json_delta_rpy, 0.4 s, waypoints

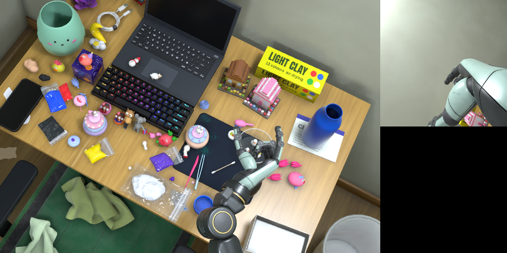R 366 -506 339, 52 -85 4, -85 -53 -7, 56, tips 15 -2 124, 15 94 125, 6 44 75, -10 40 66. Camera 362 15 1470, 12 -37 -92, -88 -47 8

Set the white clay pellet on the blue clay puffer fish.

{"arm": {"position": {"x": 49.3, "y": 21.4, "z": -27.6}, "rotation": {"roll": 9.7, "pitch": 16.7, "yaw": 5.5}, "grip": 0.34, "thumb": {"thumb_x": -0.1, "thumb_y": 17.6, "thumb_z": 0.0}, "index": {"index_x": 0.1, "index_y": -17.2, "index_z": -0.1}, "middle": {"middle_x": -0.1, "middle_y": 0.2, "middle_z": 0.1}, "ring": {"ring_x": -0.1, "ring_y": -0.2, "ring_z": 0.5}}}
